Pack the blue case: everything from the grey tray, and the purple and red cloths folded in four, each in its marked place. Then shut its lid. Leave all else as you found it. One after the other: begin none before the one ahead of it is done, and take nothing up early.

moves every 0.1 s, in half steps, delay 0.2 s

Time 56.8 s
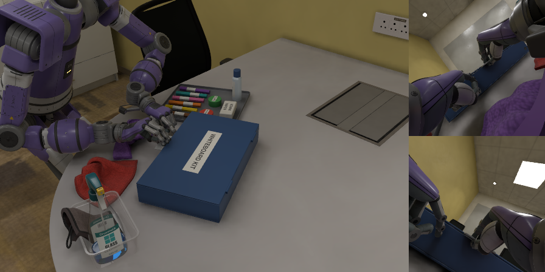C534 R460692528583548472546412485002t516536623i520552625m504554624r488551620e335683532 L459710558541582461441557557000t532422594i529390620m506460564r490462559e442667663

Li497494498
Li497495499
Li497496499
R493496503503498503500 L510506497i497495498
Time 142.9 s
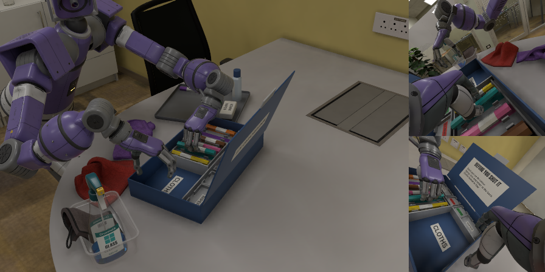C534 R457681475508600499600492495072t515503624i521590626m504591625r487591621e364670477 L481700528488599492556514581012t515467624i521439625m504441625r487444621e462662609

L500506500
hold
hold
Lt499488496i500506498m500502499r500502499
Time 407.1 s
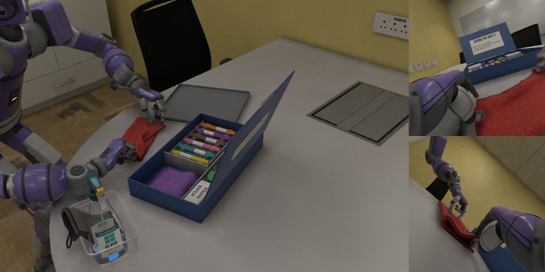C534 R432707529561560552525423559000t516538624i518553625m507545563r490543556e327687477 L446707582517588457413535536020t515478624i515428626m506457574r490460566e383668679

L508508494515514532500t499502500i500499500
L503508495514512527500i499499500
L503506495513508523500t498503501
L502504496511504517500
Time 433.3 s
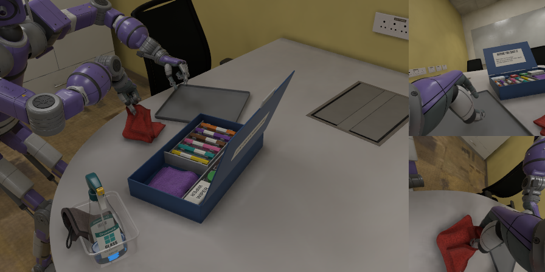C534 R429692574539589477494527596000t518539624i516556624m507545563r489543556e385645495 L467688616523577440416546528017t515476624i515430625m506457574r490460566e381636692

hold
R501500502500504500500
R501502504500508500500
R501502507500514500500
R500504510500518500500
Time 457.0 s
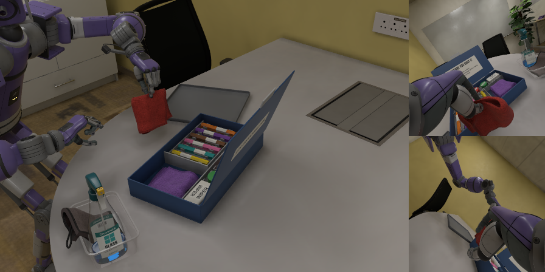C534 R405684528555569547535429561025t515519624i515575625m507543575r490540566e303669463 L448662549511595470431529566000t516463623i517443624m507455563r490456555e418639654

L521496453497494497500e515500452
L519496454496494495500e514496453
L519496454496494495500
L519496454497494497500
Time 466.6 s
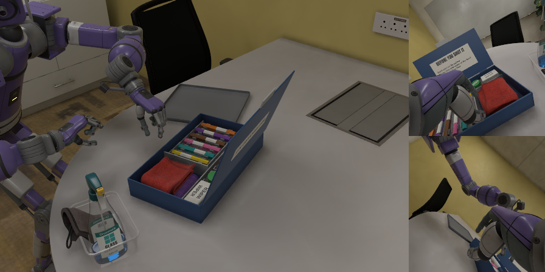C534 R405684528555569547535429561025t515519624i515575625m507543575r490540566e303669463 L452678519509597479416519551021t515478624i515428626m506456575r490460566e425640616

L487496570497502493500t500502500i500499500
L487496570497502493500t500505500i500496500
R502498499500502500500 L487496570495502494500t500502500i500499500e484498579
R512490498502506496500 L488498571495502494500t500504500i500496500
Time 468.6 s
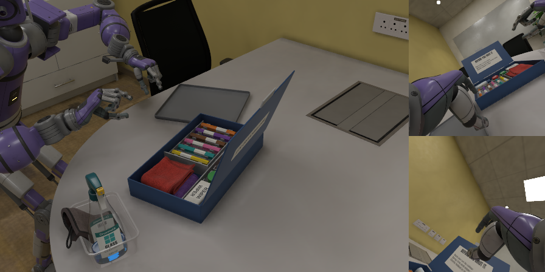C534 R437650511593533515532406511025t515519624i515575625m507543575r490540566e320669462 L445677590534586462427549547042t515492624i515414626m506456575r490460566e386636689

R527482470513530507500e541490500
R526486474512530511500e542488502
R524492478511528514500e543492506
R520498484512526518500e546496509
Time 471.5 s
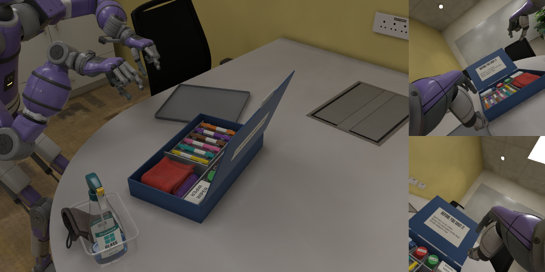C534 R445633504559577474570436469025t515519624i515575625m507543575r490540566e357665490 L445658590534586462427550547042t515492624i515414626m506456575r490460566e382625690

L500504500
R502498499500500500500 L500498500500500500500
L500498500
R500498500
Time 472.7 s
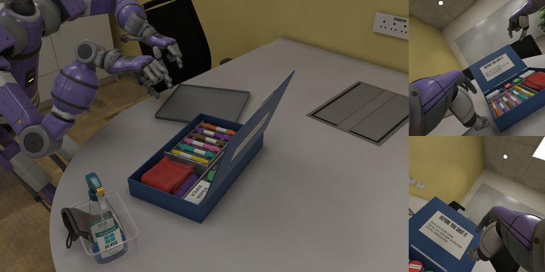C534 R468633502558577474570436469025t515519624i515575625m507543575r490540566e376667495 L468658588534586462427549547042t515492624i515414626m506456575r490460566e401625688

B530508500
B513503500
hold
hold
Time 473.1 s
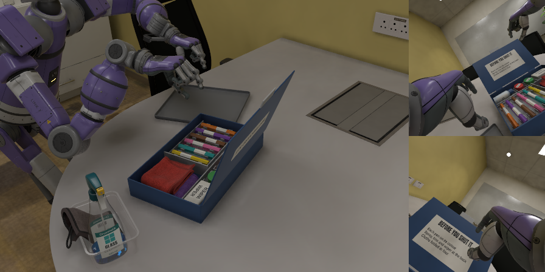C534 R486634501558577474570436469025t515519624i515575625m507543575r490540566e395667494 L486658587533586462427549547042t515492624i515414626m506456575r490460566e421625687

hold
hold
hold
hold
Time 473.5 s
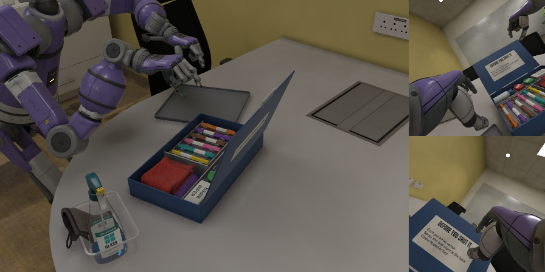C534 R485633501559577474570436469025t515519624i515575625m507543575r490540566e395667494 L484657588534586462427550547042t515492624i515414626m506456575r490460566e421625687

hold
Rt500498501i500504501m499500502
Rt500489502i501513502m499502517r500499510
Rt500479501i503520501m498519539r499505533
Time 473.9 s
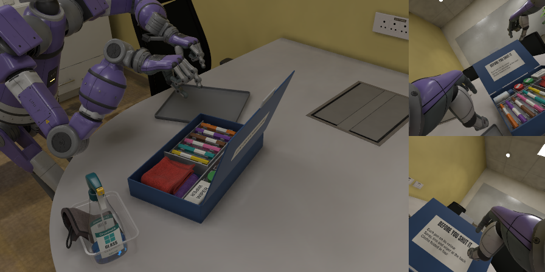C534 R485633501559577474570436469025t515519624i515575625m507543575r490540566e395667494 L484657588534586462427550547042t515492624i515414626m506456575r490460566e421625687

Rt500474498i503522499m498552546r497536553
Rt500479497i505518497m499555533r498563544
Ri503511497m500543511r499553523
Rm500521501r498534503
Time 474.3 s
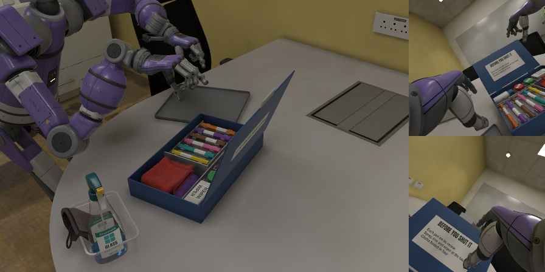C534 R485633501559577474570436469075t515496625i518598626m504574621r490556612e396667494 L484657587534586462427550547042t515492624i515414626m506456575r490460566e421625687

Rm500509499r499514498
hold
Rr500504499
R503498500t500501501i500499501m500499500r500500499
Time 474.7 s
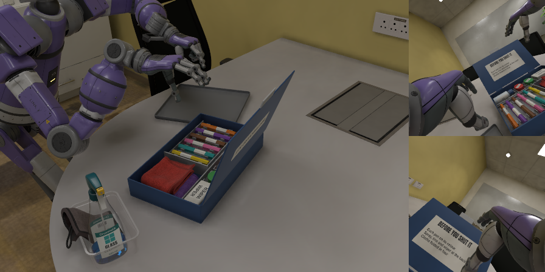C534 R485633501559577474570436469096t515488623i521605624m504606626r487604622e396667494 L484657587534586462427550547042t515492624i515414626m506456575r490460566e421625687

R510496500501500502500r500499500
R519494498503502503500t500504501i500497501m500496500r500496500
R526490497501504504500
R532486498501504504500t500505501i500495501m500496500r500495500
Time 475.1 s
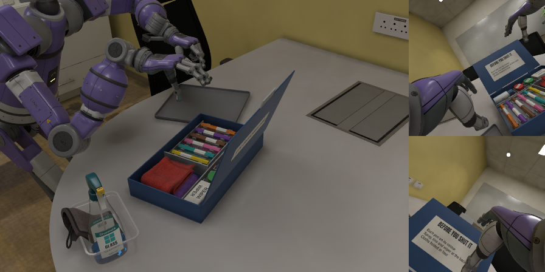C534 R486632501558577474571437468096t515488623i521605624m504605625r487605621e396666494 L484657587534586462427550547042t515492624i515414626m506456575r490460566e421625687

R533486497504502505500t500504501m500499500
R533486497504502505500t500508502i500495501m500499500r500495500
R533486497502504506500t500503500i500497500m500496500e530470502
R533488497502504506500i500496500m500495500r500495500e527466496
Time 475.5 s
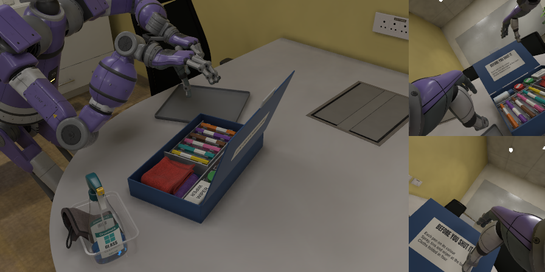C534 R493630501555580475572440466092t515494624i521600626m504602625r487600622e403662496 L484657588534586462427550547042t515492624i515414626m506456575r490460566e421625687

R533486497504504505500m500495500e526466494
R533486497504504505500t500505499i501497500m500495500r500495500e525466496
R533486497t500501499i501497500m500495500e525464496
R533486497501502504500t500504500i500497500m500495500r500495500e521460491
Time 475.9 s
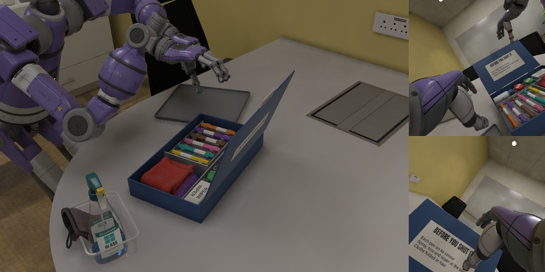C534 R499627500550583475574444462084t515497625i520595626m504596625r487595621e409655496 L484657587534586462427550547042t515492624i515414626m506456575r490460566e421625687

R533488497502502506500t500505500i500497500m500495500e521456488
R532486495504504505500t500505500i500497500m500495500r500495500e521456491
R533488497504504505500t500504500i500497500m500495500e522458498
R534486498504504505500t500504500i500497500m500495500r500495500e522456498
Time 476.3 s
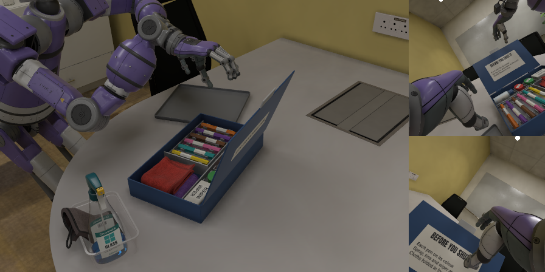C534 R506625499547585475575447460073t515503625i521591626m504590625r488590621e414647494 L484657588534586462427550547042t515492624i515414626m506456575r490460566e421625687

R534486498504502505500t500504500i500497500m500495500r500496500e520452497
R533488494502502506500t500504500i500492500m500495500r500495500e517454499
R538488490502502506500t500504500i500497500m500496500r500496500e519458511
R541496487504502505500t500504500i500496500m500495500r500496500e519468518
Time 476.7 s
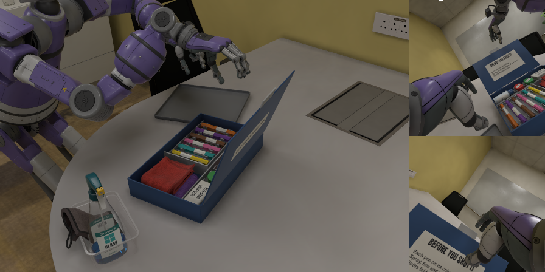C534 R513622499543587476576451457063t515507624i521587626m504584625r488584621e418637494 L484657588534586462427550547042t515492624i515414626m506456575r490460566e421625687

R542502485504502505500t500504500i500496500r500497500e518470519
R542504482504502505500t500504500m500497500r500497500
R539506479504500505500t500504500i500496500
R539510479504500505500t500504500i500496500m500497500r500497500
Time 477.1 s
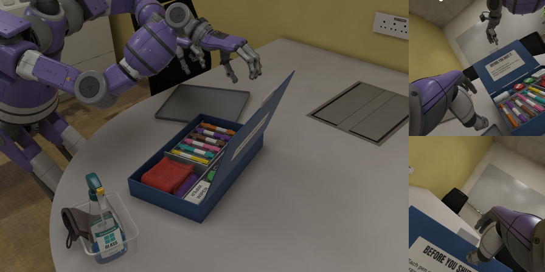C534 R522622496538590477577456454053t515512624i521581626m504579625r488580622e422629497 L484657588534586462427550547042t515492624i515414626m506456575r490460566e421625687

R541510477502500506500t500501500i500499500m499500500
R541510480502500506500t500505500i500496500m500498500r500497500
R538512480504500505500t500501500
R532518482504500505500t500505500i500494500m500495500r500496500
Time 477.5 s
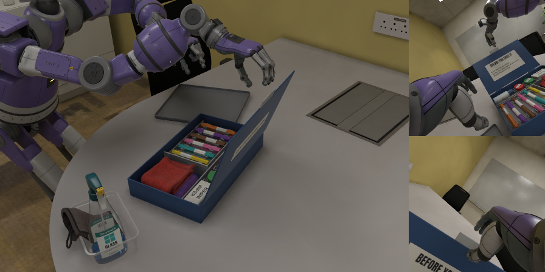C534 R530624491534592479579460453047t515515624i521578626m504577625r488577622e426622502 L484657587534586462427550547042t515492624i515414626m506456575r490460566e421625687

R521526488t500504500m500495500
R507532497t500505500i500494500m500495500r500495500
R498536501500500500500t500504500m500496500r500496500
R493532503t500505500i500496500m500496500r500496500
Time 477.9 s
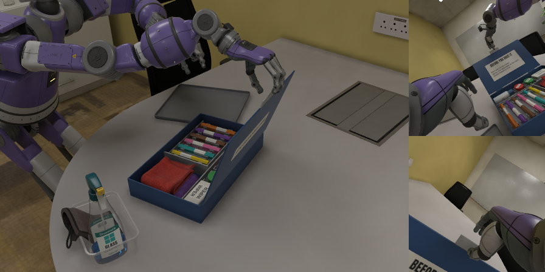C534 R535628489531593481580464452037t515520625i521572626m504572625r488573622e428613508 L484657588534586462427550547042t515492624i515414626m506456575r490460566e421625687

R493526503t500501500m500499500
R494516502t500505499i500496499m500499500
R497508503t500502500i500500499m500499500
Ri500501500
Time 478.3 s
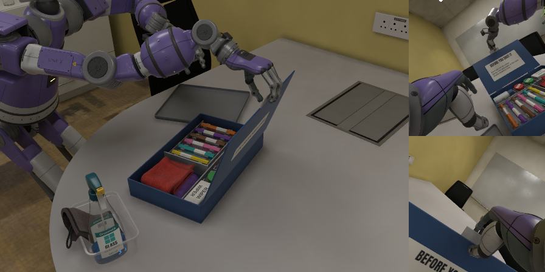C534 R534634489531593481580464452029t515524625i521567626m504569625r488568622e427619506 L484657587534586462427550547042t515492624i515414626m506456575r490460566e421625687

hold
hold
R497500503
R491500505
R486502508
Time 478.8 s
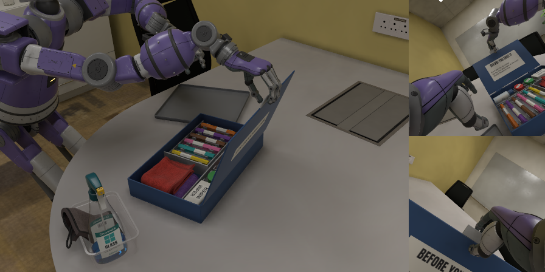C534 R534635489531593481580464452027t515526625i521568626m504568625r488568622e427621506 L484657588534586462427550547042t515492624i515414626m506456575r490460566e421625687

R480500511499500498500
R479496512
R479496512499500498500
R480494513i500499500
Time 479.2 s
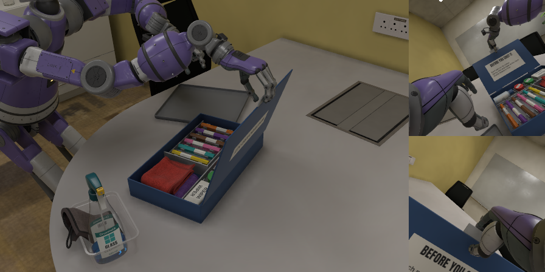C534 R531635491532593481580463453027t515526625i521568626m504567625r488568622e426625503 L484657587534586462427550547042t515492624i515414626m506456575r490460566e421625687

R480494513
R480494513499500498500
R477496513
R468496518499500498500e487520480
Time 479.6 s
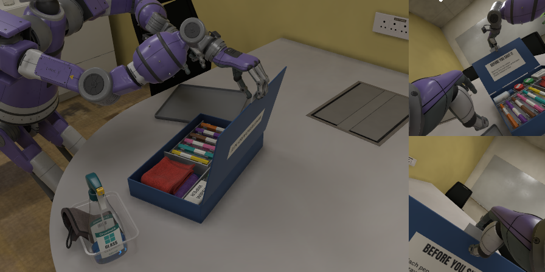C534 R526633494532593480580462453026t515526625i521567626m504567625r488568622e424629501 L484657587534586462427550547042t515492624i515414626m506456575r490460566e421625687

R460494524500500497500
R456496528497500497500
R456496528497500497500
R454500526497500497500
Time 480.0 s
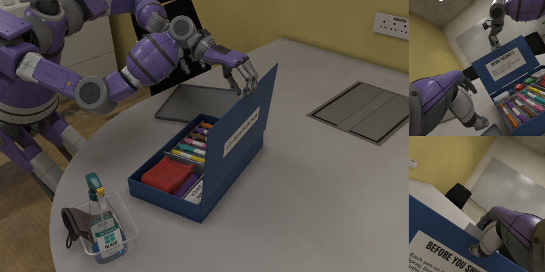C534 R519632498535592480579460453026t515526625i521567626m504567625r488568622e421634498 L484657587534586462427550547042t515492624i515414626m506456575r490460566e421625687

R454502526497500497500
R456506528497500497500
R457508527496500495500
R457510527496500495500
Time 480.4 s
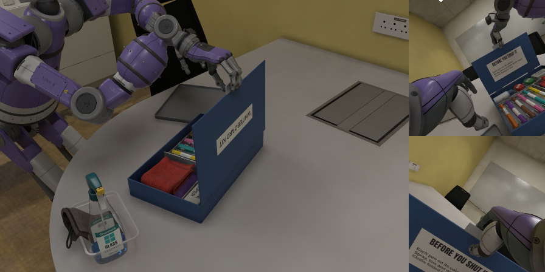C534 R510632504538590478577456454026t515526625i521567626m504567625r488568622e418640495 L484657587534586462427550547042t515492624i515414626m506456575r490460566e421625687

R457512527499500496500
R457514527498500494500
R457516527496500495500e480524491
R459518525495500494500
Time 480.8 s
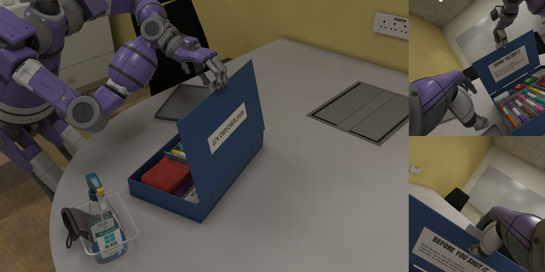C534 R501634509541588476575452455026t515526625i521567626m504567625r488568622e414647494 L484657588534586462427550547042t515492624i515414626m506456575r490460566e421625687

R459520525495500494500
R459524525494500492500
R460524524494500489500
R462526523494500489500
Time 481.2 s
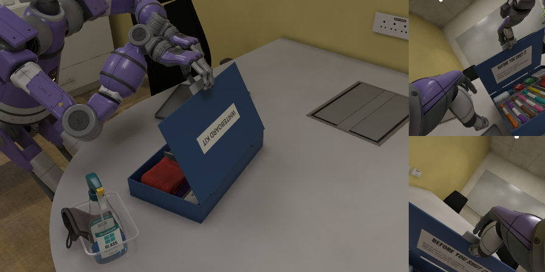C534 R492638515546585473573447457027t515526625i521567626m504567625r488568622e409652493 L484657587534586462427550547042t515492624i515414626m506456575r490460566e421625687

R460528524494500489500
R462530523494500489500
R462534523492500491500e471524495
R465534520492500491500e471522495
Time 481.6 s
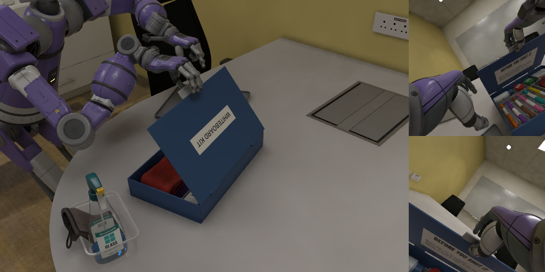C534 R484643519553579469568439459027t515526625i521567626m504567625r488568622e403659493 L484657587534586462427550547042t515492624i515414626m506456575r490460566e421625687

R468536521494500489500t500501499e469524497
R468538521494500489500e469526499
R468538521494500489500t500502499e470524501
R470540517494500492500e470522501
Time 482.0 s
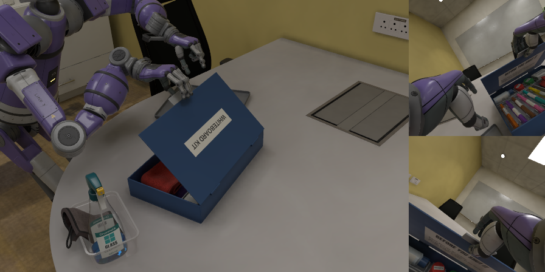C534 R477650524559573466563432463027t515526624i521567626m504567625r488568622e397664492 L484657587534586462427550547042t515492624i515414626m506456575r490460566e421625687

R471542518494500492500t500502500e468522502
R473542517495500491500e470520504
R476544514495500491500e470518504
R477546513494500492500e471516503
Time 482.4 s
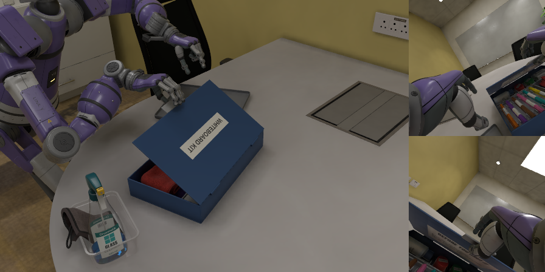C534 R471659527563568463558426466026t515526624i521567626m504567625r488568622e390669492 L484657587534586462427550547042t515492624i515414626m506456575r490460566e421625687

R477548513494500492500e473516504
R480546513495500491500e474516506
R482546512497500493500e477514506
R483548511495500494500t500501500e477512506
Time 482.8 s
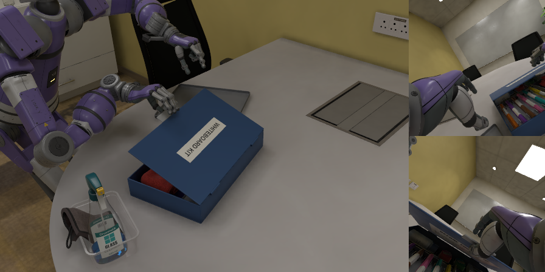C534 R466668530568562460553421469026t515527624i521567626m504567625r488568622e384673492 L484657588534586462427550547042t515492624i515414626m506456575r490460566e421625687

R483550508495500494500e479512506
R486550508497500493500e481512508
R488550507498500494500e483510508
R491540505497500497500t500501500
